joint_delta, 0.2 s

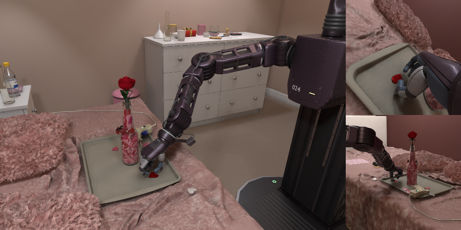R joints 81 26 -114 72 36 -31 76, 650 -85 8, 18 5 -98, 96 22 18, 12, tips 14 22 91, 14 57 92, 6 36 62, -9 34 55, -18 33 50. Torso joints 437. Camera 861 524 514, -39 -82 -42, -91 42 1

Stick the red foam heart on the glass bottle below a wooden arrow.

R538471447470654508410513t499492501i499508500m500500499r500500500l501500500
